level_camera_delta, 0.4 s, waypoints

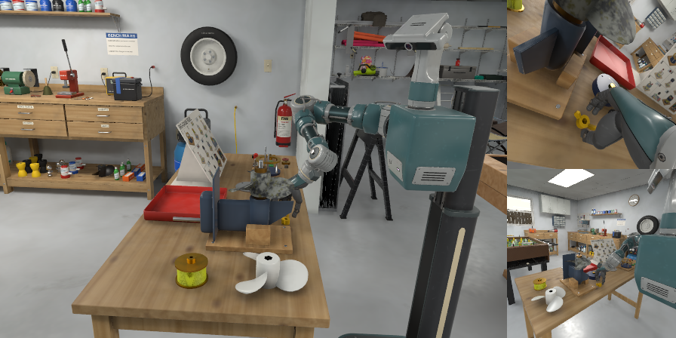R 122 520 1125, 1 100 -1, -98 1 21, 37, tips 15 21 124, 24 73 125, 6 73 125, -10 40 61, -22 40 55. Camera 557, 1 31 95, 100 -3 0

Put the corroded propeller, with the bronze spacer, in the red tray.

R490405508500500500505t500495500i500505500m500505500r500500503l500499504
